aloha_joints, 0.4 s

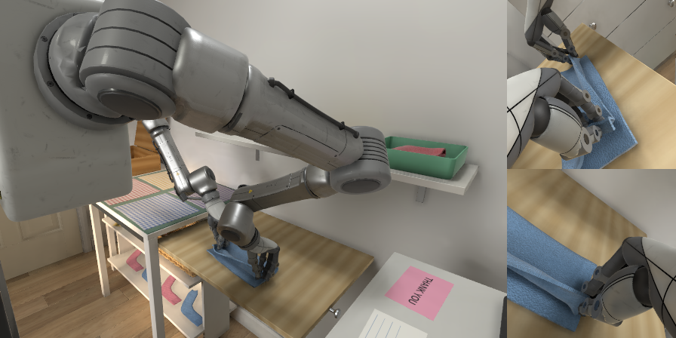R joints 63 32 -102 105 -161 75 -64, 484 -82 761, 1 0 -100, 100 -9 1, 0, tips 17 42 135, 26 55 136, 9 56 137, -11 51 132. L joints 68 45 -124 92 3 8 47, 505 127 762, 6 0 -100, 7 100 0, 0, tips 19 -50 131, 29 -61 136, 6 -60 136, -11 -54 131. Torso joints 818. Base. Camera -69 -563 1299, 70 66 -29, 69 -72 2
[1.183, 0.792, -2.163, 1.605, 0.059, 0.148, 0.828, 0.00, 0.019, -0.050, 0.131, 0.029, -0.061, 0.136, 0.006, -0.060, 0.136, -0.011, -0.054, 0.131, 1.100, 0.555, -1.779, 1.828, -2.803, 1.312, -1.125, 0.00, 0.017, 0.042, 0.135, 0.026, 0.055, 0.136, 0.009, 0.056, 0.137, -0.011, 0.051, 0.132, 0.818, 0.000, 0.000, 0.000]

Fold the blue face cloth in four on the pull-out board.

[1.180, 0.806, -2.165, 1.607, 0.055, 0.157, 0.821, 0.06, 0.016, -0.036, 0.134, 0.025, -0.064, 0.135, 0.006, -0.065, 0.135, -0.011, -0.065, 0.131, 1.093, 0.554, -1.783, 1.849, -2.812, 1.333, -1.114, 0.00, 0.017, 0.042, 0.134, 0.026, 0.059, 0.135, 0.007, 0.059, 0.135, -0.011, 0.060, 0.132, 0.818, 0.000, 0.000, 0.000]
